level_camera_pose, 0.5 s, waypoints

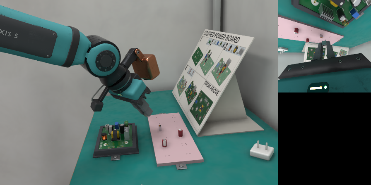R -4 261 672, 44 80 41, -69 1 72, 14. Camera 344, -2 29 96, 100 8 0
R499565418544580541431501572014

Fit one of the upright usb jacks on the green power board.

R481567404511580559402500519008
